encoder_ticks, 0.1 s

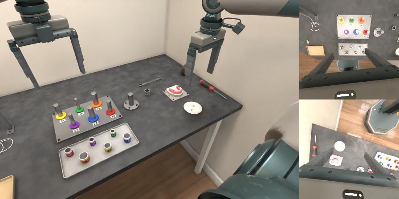R joints 3 110 1 111 110 -86 20, 426 -555 256, 0 0 -100, 0 100 0, 128. L joints 111 -5 -92 59 109 -97 65, 642 -120 320, 0 0 -100, 0 -100 0, 128. Torso joints 663. Camera 121 -57 598, 59 -48 -64, -63 -78 0
2078,3300,2063,3315,3299,1066,2281,128,3306,1991,1003,2715,3292,940,2784,128,663

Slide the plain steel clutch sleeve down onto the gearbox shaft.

2076,3294,2055,3320,3291,1073,2284,128,3300,1993,1000,2723,3289,947,2789,128,640
